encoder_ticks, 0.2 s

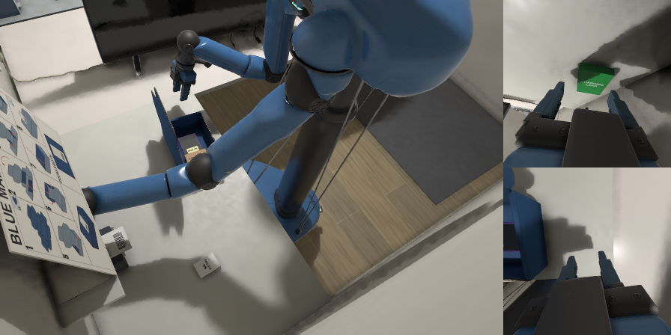R joints 4 -12 127 7 -105 -32, 384 -208 873, 18 11 -98, 51 -86 0, 42. L joints 10 33 55 30 -70 118, 704 217 837, 38 -41 -83, 73 69 0, 83. Torso joints 689. Base. Camera 323 724 1877, -15 -50 -85, -99 11 11
2089,1911,3495,2127,857,1687,42,2159,2429,2668,2387,1247,3389,83,689,0,0,2048

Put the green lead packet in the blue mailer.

2089,1910,3496,2127,857,1687,42,2161,2456,2589,2395,1293,3359,83,689,0,0,2048
